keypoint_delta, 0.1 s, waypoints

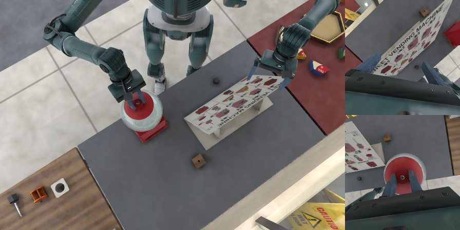R -128 813 247, 24 91 -33, -81 0 -58, 32. L 346 823 333, -11 94 -31, -93 1 36, 110. Base. Camera 1145, 0 97 24, 100 0 0

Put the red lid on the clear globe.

R500500500474501484525501520 L494506501500501501499501499 B500500500
